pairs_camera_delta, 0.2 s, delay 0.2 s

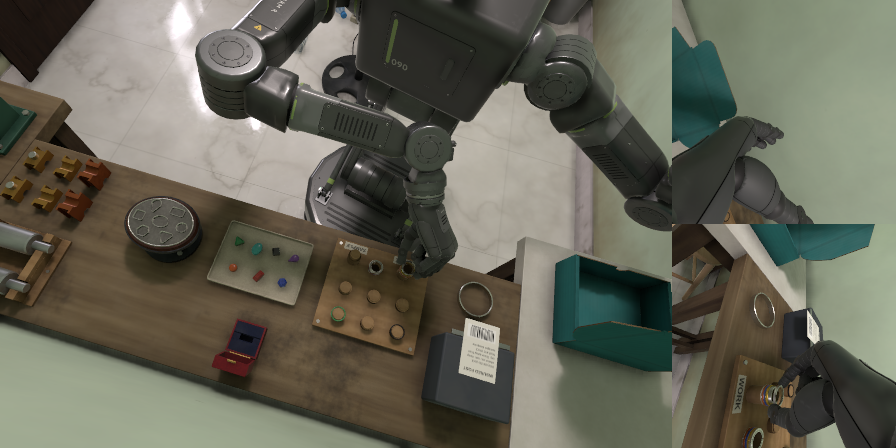R 136 76 660, -42 67 61, 72 65 -23, 12, tips 15 27 125, 15 65 125, 6 43 69, -10 41 61, -22 40 55. L 393 2 373, -85 39 -35, -39 -92 -7, 96, tips 15 12 123, 21 -106 124, 4 -106 125, -13 -107 122, -28 -104 102. Camera 685, 9 -38 -92

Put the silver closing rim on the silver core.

R: position x=+0 y=+0 z=+0 rotation rx=-1.7 ry=-2.5 rz=+0.9 grip=-12 thumb thumb_x=+1 thumb_y=+5 thumb_z=-1 index index_x=+1 index_y=-5 index_z=-1 middle middle_x=+0 middle_y=+0 middle_z=+0 ring ring_x=+0 ring_y=+0 ring_z=+0 little little_x=+0 little_y=+0 little_z=+0 | L: position x=+0 y=-1 z=+0 rotation rx=-0.1 ry=+0.0 rz=+0.0
